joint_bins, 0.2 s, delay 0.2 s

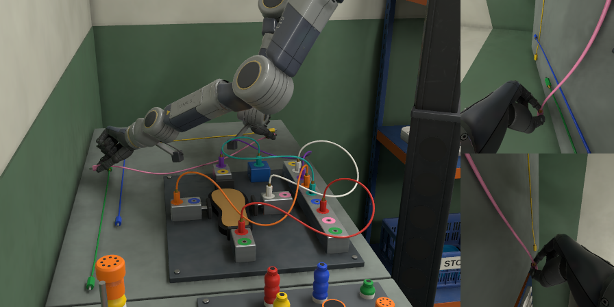R joints -28 56 -126 45 71 -103 112, 332 -89 47, -37 -65 -66, 81 -57 10, 3, tips 13 35 124, 16 59 125, 6 45 63, -10 42 57, -22 41 51. L joints 43 37 -79 45 0 2 -14, 654 277 46, 63 39 -67, -60 79 -10, 2, tips 14 -34 125, 16 -58 126, 7 -45 63, -10 -43 56, -22 -42 52. Torso joints 761. Base. Camera -140 1314 593, 36 -85 -38, -92 -39 0

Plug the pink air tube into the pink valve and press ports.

138 151 132 161 139 113 137 0 128 131 126 129 126 127 128 128 128 128 128 128 128 128 128 147 149 106 168 145 103 133 0 128 125 126 129 131 126 128 128 128 128 128 128 128 128 127 127 128 128 128
